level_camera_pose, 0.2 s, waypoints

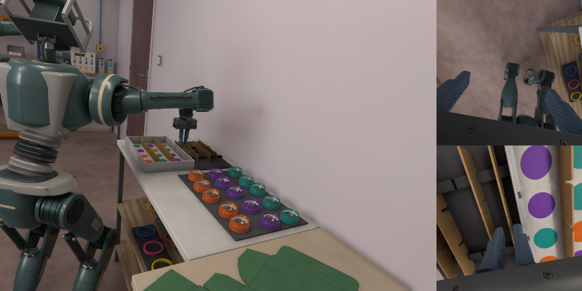R -116 429 1357, 0 100 0, -87 0 -49, 14. L -735 198 1333, 0 100 0, 99 0 -11, 110. Base. Camera 499, 4 30 95, 99 -15 0
R471607589500600500413500451014 L316549583500600500599500489110 B500500500

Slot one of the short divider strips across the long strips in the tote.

R472610587500600500413500451014
